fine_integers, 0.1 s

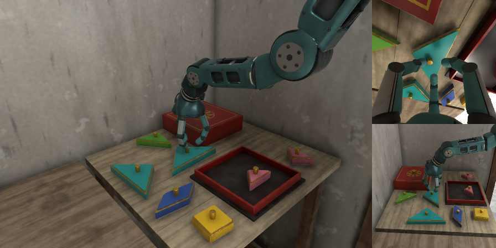R 498 217 76, 0 0 -100, -96 -29 0, 38, tips 0 -27 152, 23 13 152, -24 14 153. Base. Camera -234 417 489, 88 -23 -42, -27 -96 -3
49771,21665,7584,25245,-18691,-92,3764,0,-2732,15232,2307,1332,15230,-2373,1370,15252,0,0,0

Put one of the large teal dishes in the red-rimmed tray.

50534,22315,7447,25322,-18704,11,3767,0,-2670,15229,2345,1384,15226,-2342,1333,15247,0,0,-2
